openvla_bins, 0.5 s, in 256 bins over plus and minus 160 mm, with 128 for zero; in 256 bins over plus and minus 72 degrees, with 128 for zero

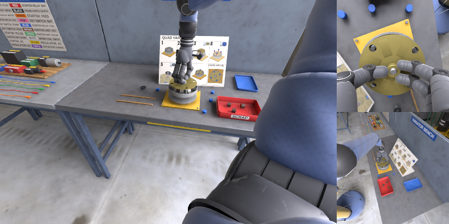R 78 -160 787, -3 82 58, -56 47 -69, 15, tips 0 -20 158, 15 17 161, -15 17 161. Base. Head -43 39. Camera 483, 0 -78 -63

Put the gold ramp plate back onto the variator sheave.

128 137 136 128 128 128 0 128 122 132 128 135 133 128 134 133 128 128 128 128 128
